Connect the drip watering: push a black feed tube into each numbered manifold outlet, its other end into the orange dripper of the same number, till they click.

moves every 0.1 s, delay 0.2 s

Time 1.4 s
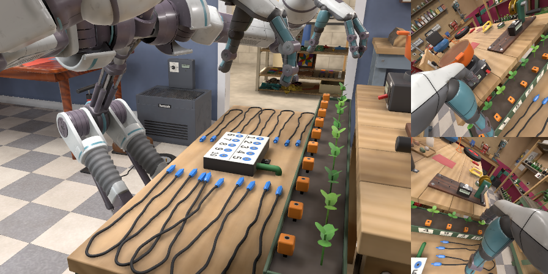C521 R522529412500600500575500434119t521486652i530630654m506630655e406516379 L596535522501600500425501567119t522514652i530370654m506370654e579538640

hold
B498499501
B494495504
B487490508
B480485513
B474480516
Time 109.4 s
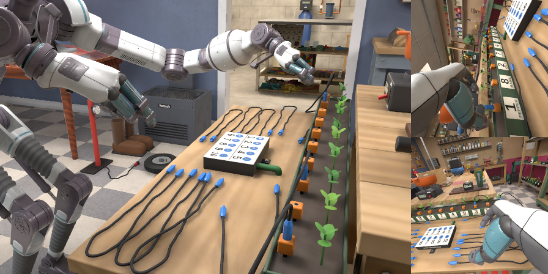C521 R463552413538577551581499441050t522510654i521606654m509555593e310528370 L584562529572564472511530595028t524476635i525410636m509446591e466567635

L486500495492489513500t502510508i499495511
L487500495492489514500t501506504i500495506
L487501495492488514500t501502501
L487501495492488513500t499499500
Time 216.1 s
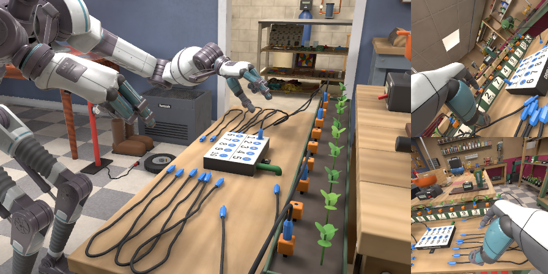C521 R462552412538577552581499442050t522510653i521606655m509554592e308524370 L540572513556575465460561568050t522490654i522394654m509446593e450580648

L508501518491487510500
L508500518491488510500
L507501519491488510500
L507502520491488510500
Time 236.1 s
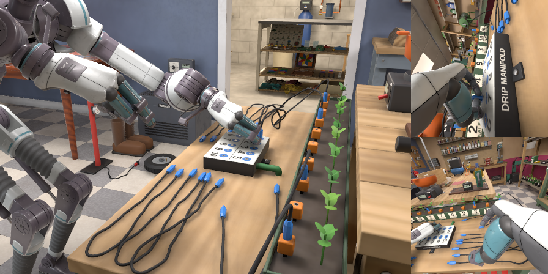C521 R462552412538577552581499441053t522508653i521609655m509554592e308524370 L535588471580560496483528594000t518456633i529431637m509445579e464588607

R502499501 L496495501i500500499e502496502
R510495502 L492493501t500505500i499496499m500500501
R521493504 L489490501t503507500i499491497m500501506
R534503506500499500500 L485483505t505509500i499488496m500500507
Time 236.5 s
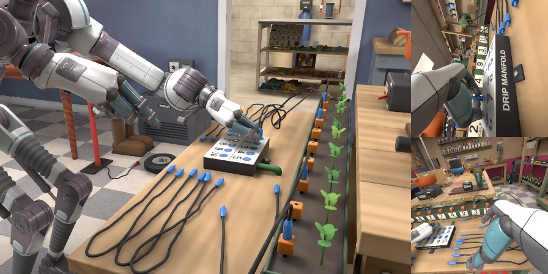C521 R462551412538577552581499441071t522496653i521620655m509554592e309524370 L534587472580560496483528594001t518458633i526428638m509445579e464587608

R543516506500498500500 L482477509t505511502i499490498m500500507
R547524506500498501500 L483475518497497505500t503511502i499492500m500500507
R547526505500497501500e549520503 L486476527493494510500t501511504i499492501m500501506
R546526506500497501500e547518505 L491480531490493512500t498510509i498491506m500500504
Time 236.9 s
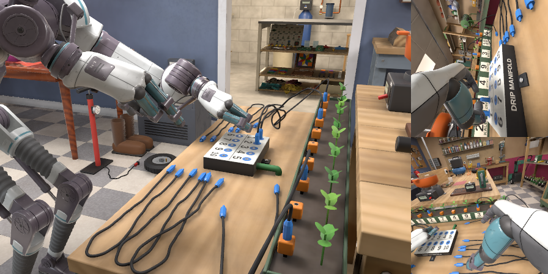C521 R476553414537576553582499443071t522495653i521620655m509554592e323531369 L528580474580560496483529594017t522468633i526416634m509445586e464586610

R546525506501496500500e545517507 L495485530489492513500t497510513i498493509m500500502
R546526505501496500500 L497490527489492513500t499508513i497490514
R547527504500496501500 L499491525490492513500t502508509i499494513
R546528505500497501500 L499492524490492513500t502506505i500496508
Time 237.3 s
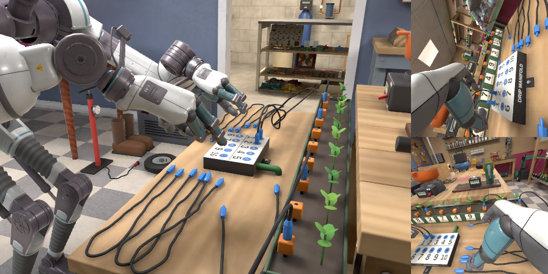C521 R495563417532577556585502448071t522495653i521620655m509554592e344539370 L523572486570571494469537588036t521482644i523405641m509446592e462585617

R546527505500497500500 L499491524490492513500t502502502i500496504e495500514
R542531505500497500500 L498492523490492513500t501501501e495500514
R536534504500498500500 L498493522490492513500
R524534502e522512512 L498493521490492513500t498500500
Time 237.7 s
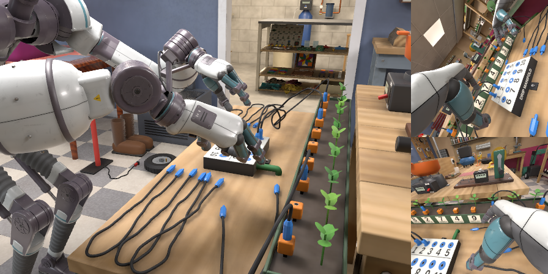C521 R515575419527577558588504453071t522495653i521620655m509554592e364547376 L522568497556582490452542577049t523490653i522396654m509446592e460586624

R513529501500500500500 L499493521489492513500
R505516499 L499493521490492513500t498500500
R501506500 L498492521490492513500
L498492521490492513500
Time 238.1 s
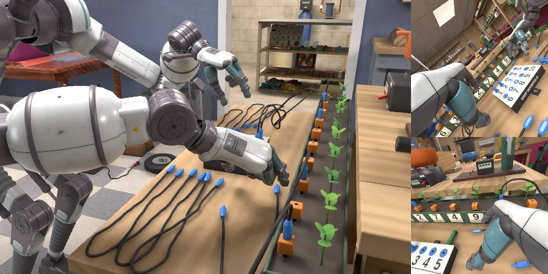C521 R526588420525576559590505456071t522495653i521620655m509554592e374552382 L521566506540590481435542563050t522490653i522394655m509446592e456587629

L498493521490492513500
L499494521490492513500
L499493521490492513500
L498493522490492513500
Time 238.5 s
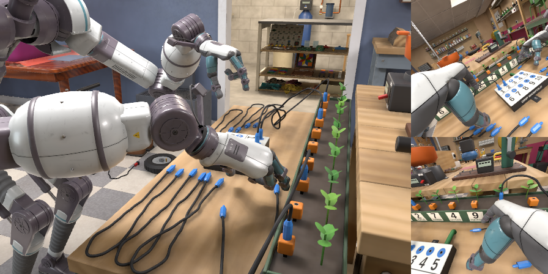C521 R526589420526577559590504456071t522495653i521620655m509554592e374553382 L519562515525592471421537549050t521490653i522394655m509446592e453589633

L498493522490492513500
L498493523490492513500
L498492524490492513500
L498491525490492513500
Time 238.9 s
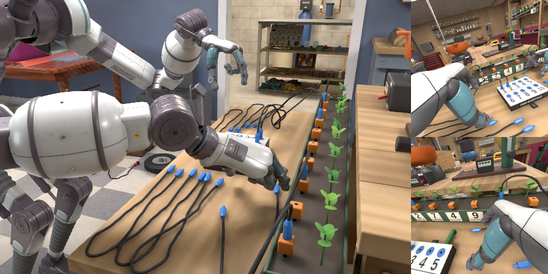C521 R526590420526576559590504456071t522495653i521620655m509554592e374553382 L518559524511590459410527534050t521490653i522394655m509446592e449591637

L498491527490492513500
L498490530490492513500
L497489532490493512500
L497489531493495508500
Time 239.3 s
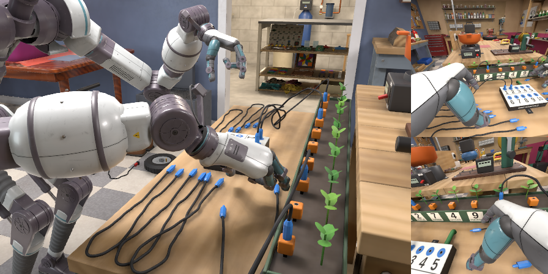C521 R526590420526576559590504456071t522495653i521620655m509554592e374553382 L516555534500584445403512519050t521490653i522394655m509446592e445592641

L498490527497497505500
L499494516
L499498505
L500501500500500500500
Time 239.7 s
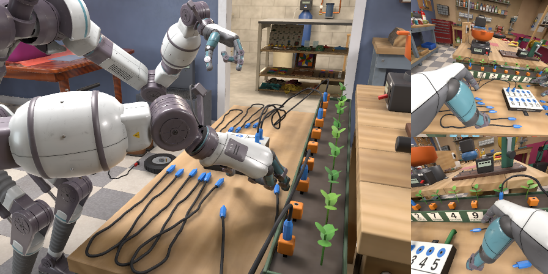C521 R526589420526576559590504456071t522495653i521620655m509554592e374553382 L515550547494577436401501511050t521490653i522394655m509446592e440593647

hold
R500501501 L500500500
R503503509
R506506516
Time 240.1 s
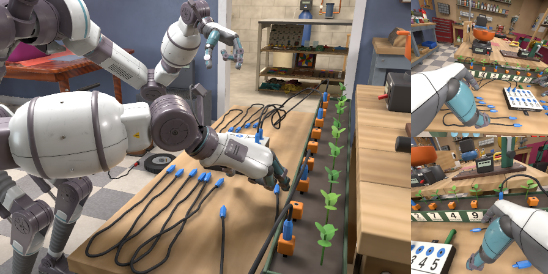C521 R526590420526577559590504456071t522495653i521620655m509554592e374553382 L515550548494577436401501510050t521490653i522394655m509446592e439592647

R506509514
R503511506
R500511501
R499509500
